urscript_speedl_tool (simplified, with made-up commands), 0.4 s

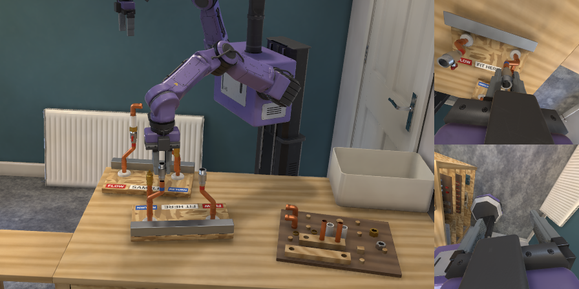R -357 456 2158, 0 100 0, -46 0 89, 94. L -129 673 1328, 0 100 1, -97 0 -22, 23. Base. Camera 878, 2 41 91, 100 -4 0

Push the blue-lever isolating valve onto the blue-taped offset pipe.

right: speedl(in_tool([0.000, 0.000, 0.000, 0.00, 0.00, 0.00]), a=5)
right: rq_move(0)
left: speedl(in_tool([0.001, 0.000, 0.050, 0.00, 0.00, 0.00]), a=5)
left: rq_move(255)
set_base([0.000, 0.000, 0.000])
